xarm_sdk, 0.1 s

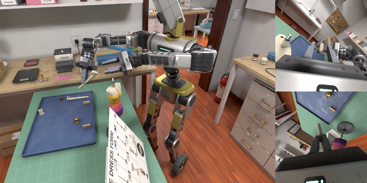R 556 -194 276, 52 39 -76, -83 1 -56, 14. L 493 -81 371, 84 -53 -14, -39 -75 53, 39. Base. Camera 948 556 751, -60 -57 -56, -68 73 0
right.set_servo_cartesian([556.1, -193.7, 276.1, -143.4, 19.1, -77.0])
right.set_gripper_position(105)
left.set_servo_cartesian([492.9, -81.4, 371.5, 104.6, -57.0, 45.5])
left.set_gripper_position(305)
base.move(0.0, 0.0, 0.0)

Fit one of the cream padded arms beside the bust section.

right.set_servo_cartesian([555.8, -194.0, 276.0, -143.4, 19.1, -76.8])
right.set_gripper_position(78)
left.set_servo_cartesian([480.6, -102.3, 352.4, 115.0, -56.8, 38.0])
